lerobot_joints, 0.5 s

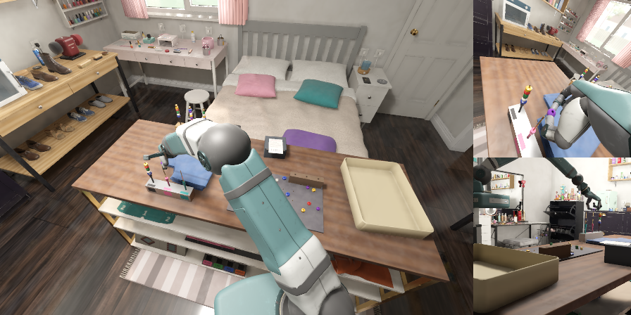R joints -31 48 81 11 25, 631 389 1019, -5 25 -97, 98 21 1, 4, tips 18 33 106, 19 59 108, 7 45 64. Torso joints 722. Base. Head -8 47. Camera -7 162 1677, 69 -10 -72, -14 -99 0
{"j1.pos": -31.2, "j2.pos": 48.4, "j3.pos": 81.4, "j4.pos": 11.0, "j5.pos": 24.5, "grip.pos": 4, "thumb_x.pos": 17.8, "thumb_y.pos": 32.9, "thumb_z.pos": 106.4, "index_x.pos": 18.6, "index_y.pos": 58.6, "index_z.pos": 108.3, "middle_x.pos": 6.6, "middle_y.pos": 44.7, "middle_z.pos": 64.3, "t1.pos": 722.0, "forward.pos": 0.0, "left.pos": 0.0, "turn_left.pos": 0.0, "pan.pos": -8.1, "tilt.pos": 46.6}

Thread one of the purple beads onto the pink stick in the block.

{"j1.pos": -31.8, "j2.pos": 49.3, "j3.pos": 81.1, "j4.pos": 10.7, "j5.pos": 24.7, "grip.pos": 0, "thumb_x.pos": 17.7, "thumb_y.pos": 35.5, "thumb_z.pos": 104.9, "index_x.pos": 19.4, "index_y.pos": 53.6, "index_z.pos": 106.3, "middle_x.pos": 6.7, "middle_y.pos": 44.7, "middle_z.pos": 63.9, "t1.pos": 722.0, "forward.pos": 0.0, "left.pos": 0.0, "turn_left.pos": 0.0, "pan.pos": -8.1, "tilt.pos": 46.6}
